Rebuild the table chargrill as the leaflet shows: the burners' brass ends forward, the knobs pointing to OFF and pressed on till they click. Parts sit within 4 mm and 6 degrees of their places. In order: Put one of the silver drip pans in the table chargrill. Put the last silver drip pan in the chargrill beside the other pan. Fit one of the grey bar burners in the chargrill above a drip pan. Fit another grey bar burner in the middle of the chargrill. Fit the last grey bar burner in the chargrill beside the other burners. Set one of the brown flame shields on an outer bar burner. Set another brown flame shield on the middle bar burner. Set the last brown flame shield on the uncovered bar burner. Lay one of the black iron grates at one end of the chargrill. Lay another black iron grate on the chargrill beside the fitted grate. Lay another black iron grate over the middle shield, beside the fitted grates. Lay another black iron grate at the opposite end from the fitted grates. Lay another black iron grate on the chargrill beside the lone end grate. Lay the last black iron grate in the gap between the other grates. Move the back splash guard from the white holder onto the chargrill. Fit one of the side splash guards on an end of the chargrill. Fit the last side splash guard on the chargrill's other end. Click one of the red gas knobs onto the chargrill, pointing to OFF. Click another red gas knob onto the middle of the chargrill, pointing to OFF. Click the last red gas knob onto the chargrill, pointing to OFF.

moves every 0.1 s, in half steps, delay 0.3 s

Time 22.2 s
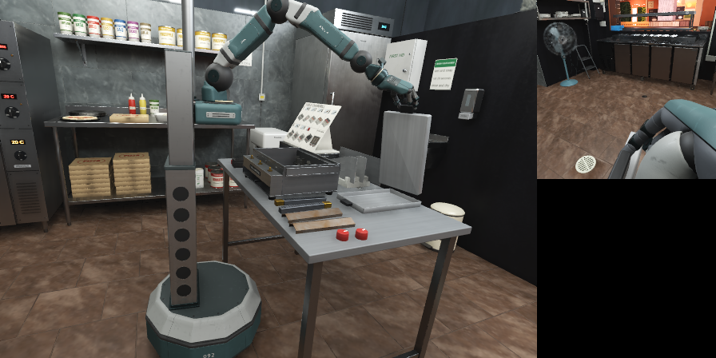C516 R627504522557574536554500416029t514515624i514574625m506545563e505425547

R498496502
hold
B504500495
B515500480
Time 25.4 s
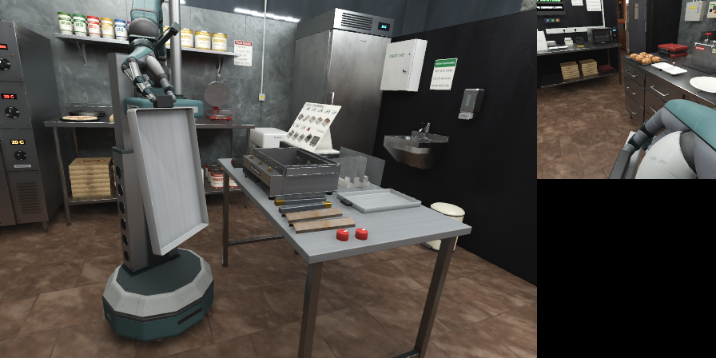C516 R434504410561574471457500410029t514515624i514574625m506545563e390425527

B454503445
R504498500 B459503451
B465502458
B472502466
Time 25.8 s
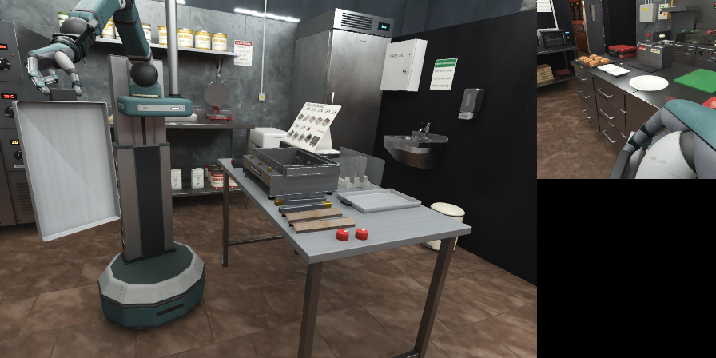C516 R378504418553574459439500420029t513515624i514574625m506545563e360425541

B478502474
R502498500 B484501482
R504498500 B491501491
hold
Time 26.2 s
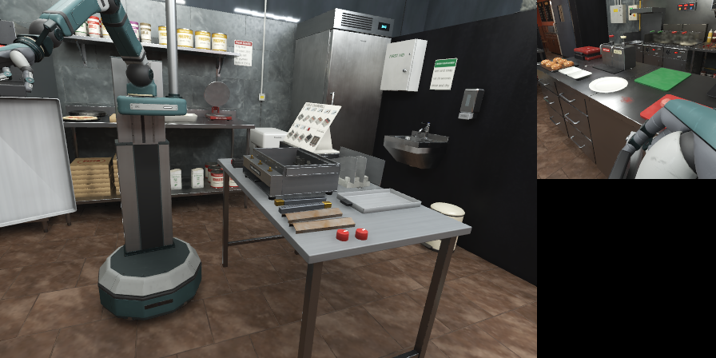C516 R344504429547574452429500429029t513515624i514574625m506545563e342425553

hold
hold
hold
hold
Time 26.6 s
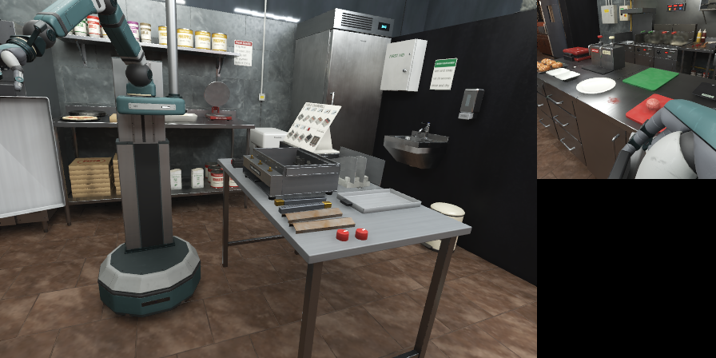C516 R336504433546574451427500431029t513515624i514574625m506545563e338425557

hold
hold
hold
hold
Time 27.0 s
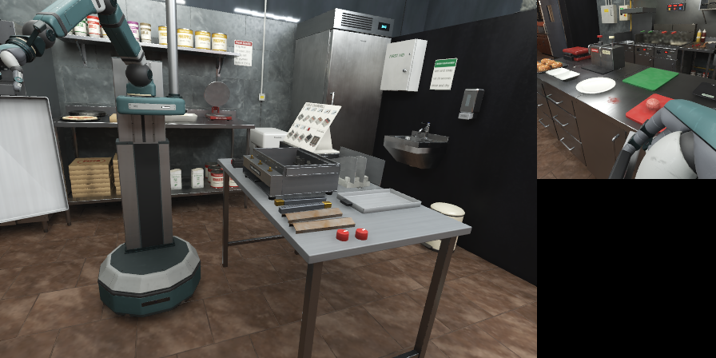C516 R336504433546574451427500432029t514515624i514574625m506545563e338425557

hold
B498500502
B491500508
B480500519
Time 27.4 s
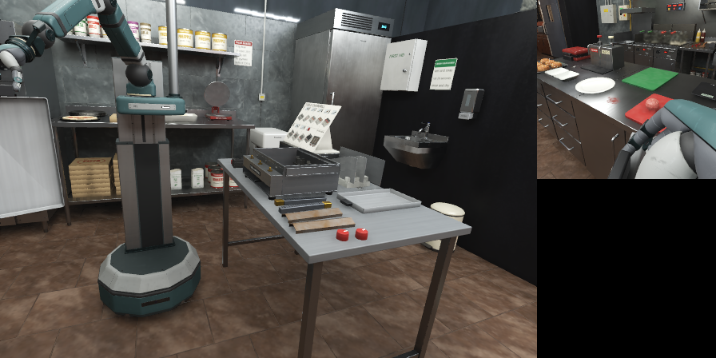C516 R336504433546574451427500432029t514515624i514574625m506545563e338425557

B467499533
R501494508 B457498547
B448497555
R502496502 B441496560
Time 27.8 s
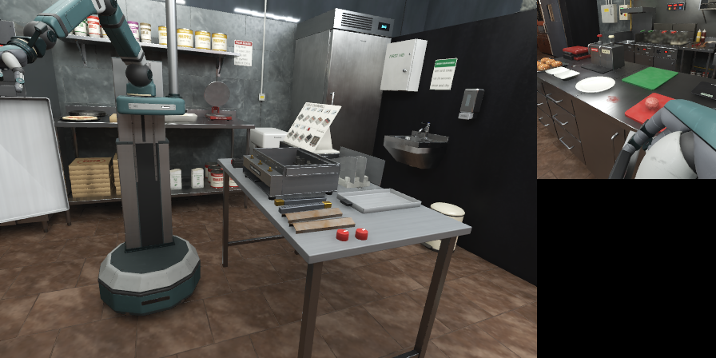C516 R336504435546574451428500431029t514515624i514574625m506545563e337425561

B437495563
Rt506534491i506468490 B434495563
B434495561
R500496502 B438495557
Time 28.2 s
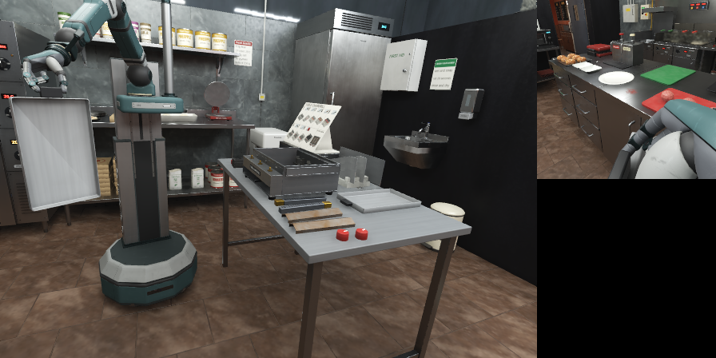C516 R354504457553574458438500422029t513515624i514574625m506545563e337425580

B444495552
R500498498500500500500 B451496543
B459497532
R498498498t507534491 B471497522
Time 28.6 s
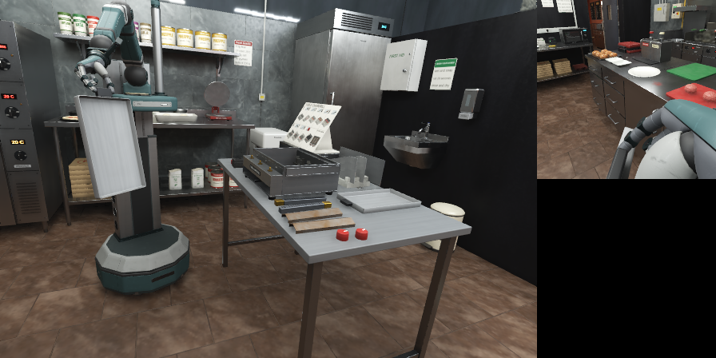C516 R371504488560574468453500412028t514516624i520573626m506545563e333425606

R500500498 B483498512
R502502498
hold
R500498498
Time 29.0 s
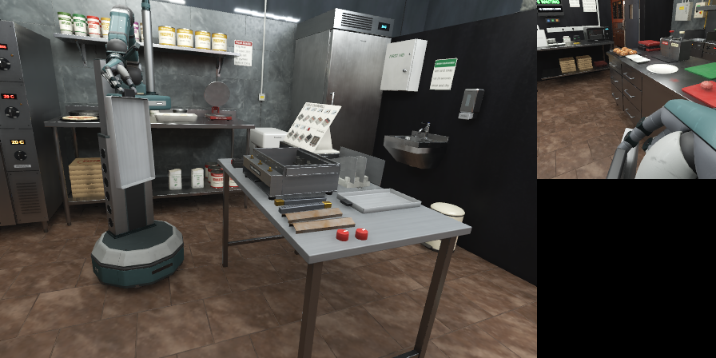C516 R378503508563574475463500407028t514516624i520573626m506545563e327425621

Rt506535490
hold
hold
Rt507534490
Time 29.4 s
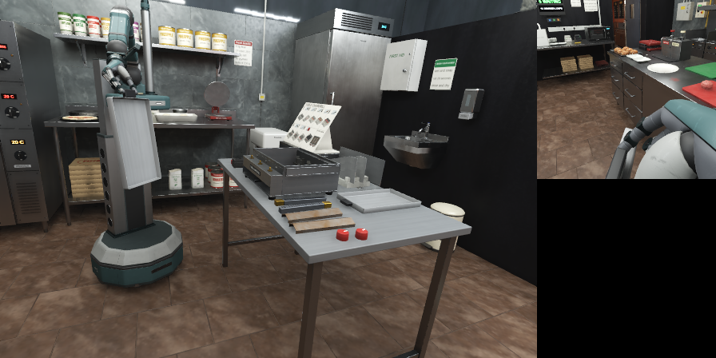C516 R378504508562574475463500407029t515515625i520573626m506545563e326425622

hold
hold
hold
R511498507500498500500 B500500500
